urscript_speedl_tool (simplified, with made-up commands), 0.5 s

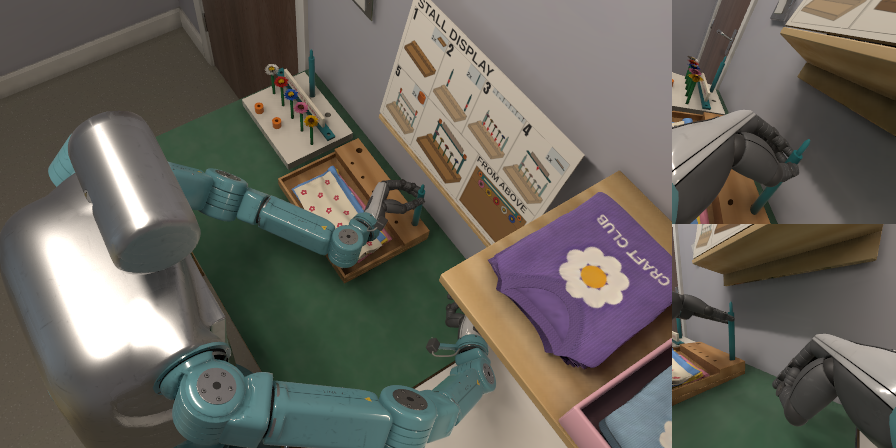R 273 1322 595, -33 67 67, 64 -37 68, 0, tips 21 44 80, 18 47 124, 6 44 75. L 199 1238 804, 94 26 24, 24 1 -97, 10, tips 15 -34 124, 20 -59 126, 4 -58 126. Base. Camera 1399, 1 86 51, 100 -2 0

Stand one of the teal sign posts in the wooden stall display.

right: speedl(in_tool([0.000, 0.000, 0.000, 0.00, 0.00, 0.00]), a=5)
right: rq_move(255)
right: set_thumb([0.000, 0.000, 0.000])
right: set_index([0.000, 0.000, 0.000])
right: set_middle([0.000, 0.000, 0.000])
left: speedl(in_tool([-0.009, 0.000, 0.003, 0.00, 0.00, 0.00]), a=5)
left: rq_move(255)
left: set_thumb([0.000, 0.000, 0.000])
left: set_index([0.000, 0.000, 0.000])
left: set_middle([0.000, 0.000, 0.000])
set_base([0.000, 0.000, 0.000])
